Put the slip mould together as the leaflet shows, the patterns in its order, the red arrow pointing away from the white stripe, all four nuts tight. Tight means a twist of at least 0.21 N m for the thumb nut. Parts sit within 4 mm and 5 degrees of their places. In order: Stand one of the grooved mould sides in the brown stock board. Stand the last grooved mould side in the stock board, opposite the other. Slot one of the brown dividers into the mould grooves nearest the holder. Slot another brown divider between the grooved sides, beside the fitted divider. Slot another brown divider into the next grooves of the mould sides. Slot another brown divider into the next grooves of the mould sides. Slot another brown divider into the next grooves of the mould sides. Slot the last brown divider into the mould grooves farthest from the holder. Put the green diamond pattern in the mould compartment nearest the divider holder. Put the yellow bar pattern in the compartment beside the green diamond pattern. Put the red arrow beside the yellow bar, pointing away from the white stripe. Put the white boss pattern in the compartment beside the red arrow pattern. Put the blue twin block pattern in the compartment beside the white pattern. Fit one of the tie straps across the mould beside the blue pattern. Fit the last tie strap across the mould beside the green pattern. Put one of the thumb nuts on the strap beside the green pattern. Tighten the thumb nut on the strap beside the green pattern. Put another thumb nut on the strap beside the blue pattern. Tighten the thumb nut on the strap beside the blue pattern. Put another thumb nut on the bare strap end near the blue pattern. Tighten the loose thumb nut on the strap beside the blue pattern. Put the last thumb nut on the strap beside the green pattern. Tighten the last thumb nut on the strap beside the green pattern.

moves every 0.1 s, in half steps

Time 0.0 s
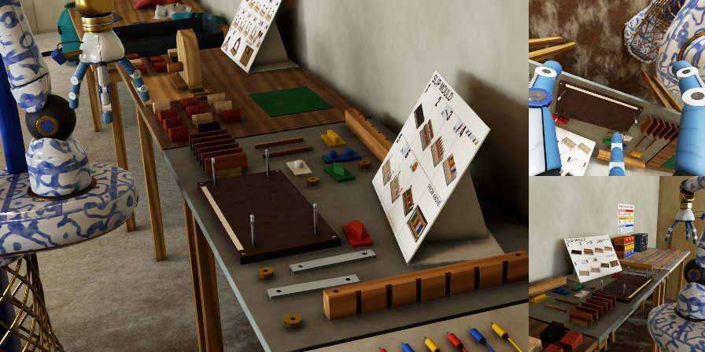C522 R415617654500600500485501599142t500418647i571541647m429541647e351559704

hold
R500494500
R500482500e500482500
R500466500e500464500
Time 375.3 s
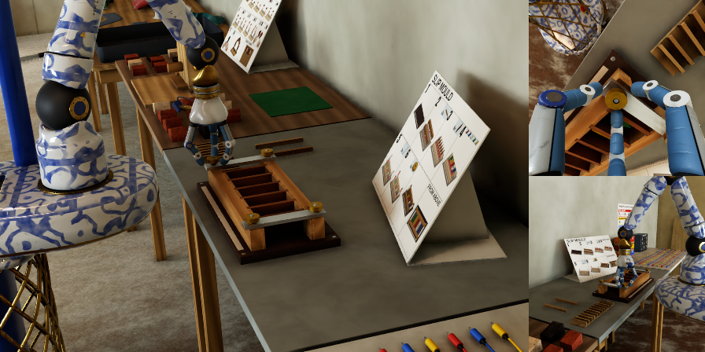C522 R458672718500600500589500545043t500471646i525515647m474515647e414545696

R502500498500378500500
R500500500500378502500
R500500500500378502500
R500500500500378500500
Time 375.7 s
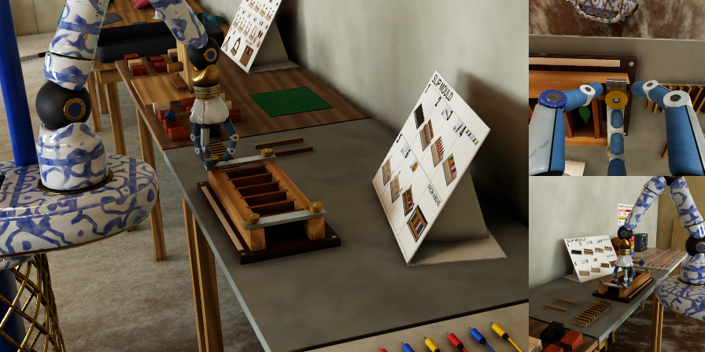C522 R459672717500600500510500600043t500471646i525515647m474515647e417544691

R500500500500378500500
R500500500500378500500e509500485
R500500500500378502500
R500498498500376500500
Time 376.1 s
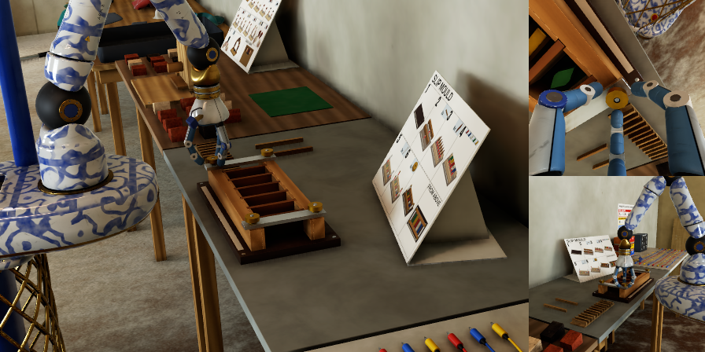C522 R459672718500600500428500570043t500471646i525515647m474515647e419544688

R500498498502376500500
R500500500502378500500
R500500500500378500500
R500500500500386500500
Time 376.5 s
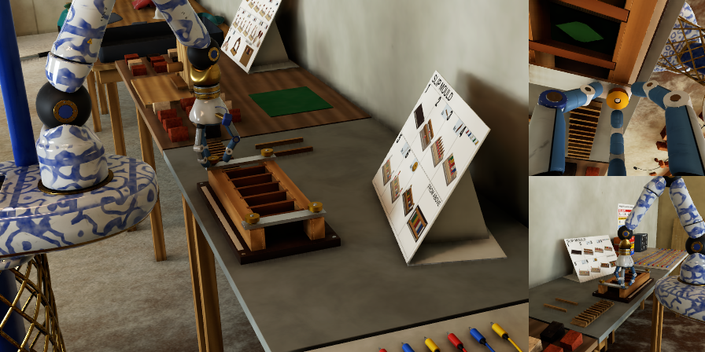C522 R459672717500600500400500498043t500471646i525515647m474515647e422545683

R500500500500428500500
R500500500500474500500
R500500500500496500500
hold
hold
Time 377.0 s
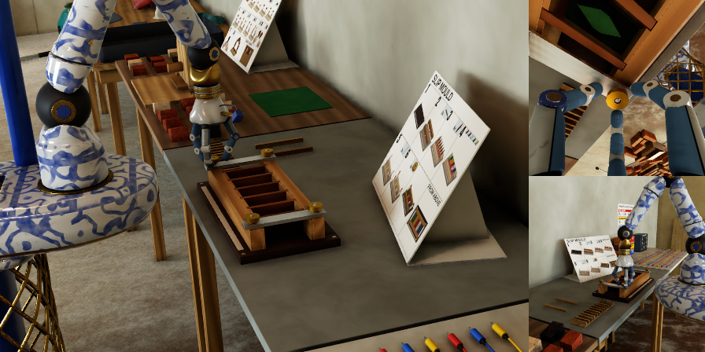C522 R459672717500600500406500466043t500471646i525515647m474515647e424545681

R500498500500502500500t500502500i497498499m503498499
Rt500508500i495497499m508495499
R500500500500504500500t500511501i495497500m509494500
R500500500500506500500t500504500i496498500m504498500
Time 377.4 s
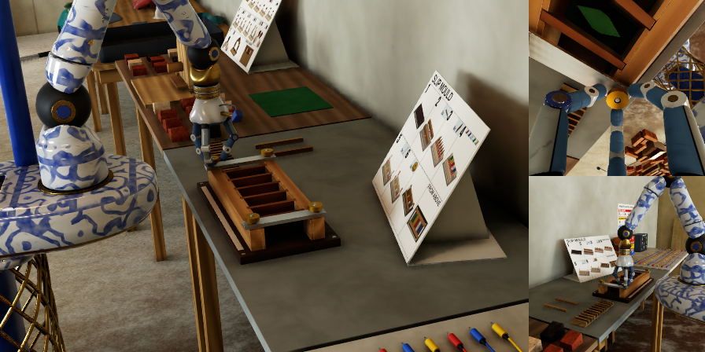C522 R459672717500600500405500468030t500478647i521512646m480511647e424545682

R500500500500510500500t500504500i496498500m504498500
R500500498500520500500t500501500i496497500m501500500
R500500498500556500500t500505499i495497498m505497498
R500500500500592500500t500510495i488493494m513492493e486496522
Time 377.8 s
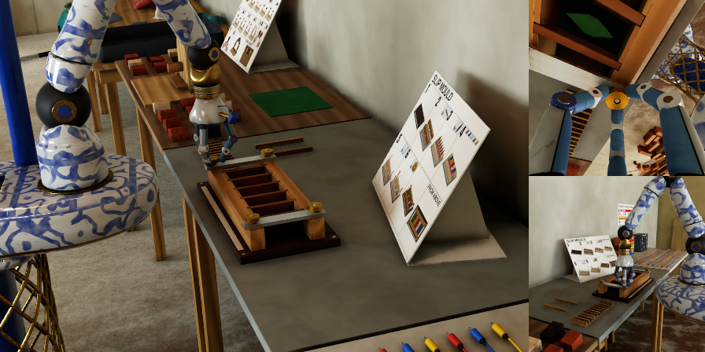C522 R459672717500600500401500488026t500480647i519510647m482512647e423545682

R500500500500610500500t500515493i483491491m519487489
R500498500500614500500t500513494i486493493m516488491
R500498500498614500500t500512494m513488492
R500498500498614500500i487494493
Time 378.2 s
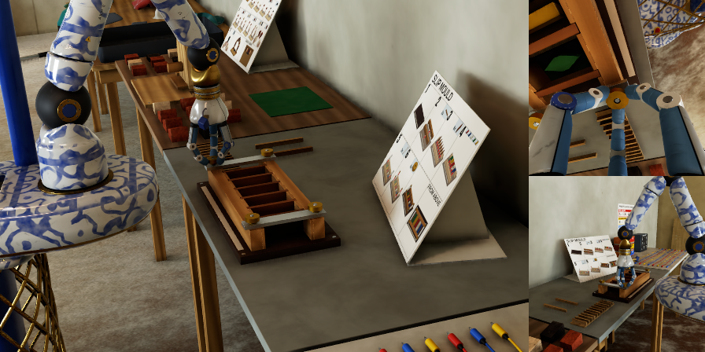C522 R459672717500600501417500556023t500481646i518510646m484512646e420544687

R500498500500614500500
R500498500500616500500
R500498500500614500500
R500498500500614500500t500513494i485493493m514487491
